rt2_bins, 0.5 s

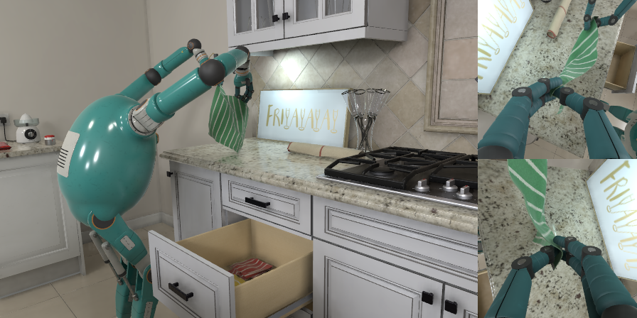R 533 -233 1179, 38 46 -80, 92 -16 35, 0, tips 0 -2 145, 12 2 147, -12 3 146. L 536 -26 1251, 27 -49 -83, -93 -37 -8, 0, tips 0 0 143, 12 -1 145, -12 -8 145. Base. Camera -569 -1666 1242, 58 79 -19, 80 -60 -3

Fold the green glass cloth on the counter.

0 137 104 143 95 129 138 255 128 128 128 128 128 128 128 128 128 135 116 113 144 99 88 255 128 128 128 128 128 128 128 128 128 128 128 128
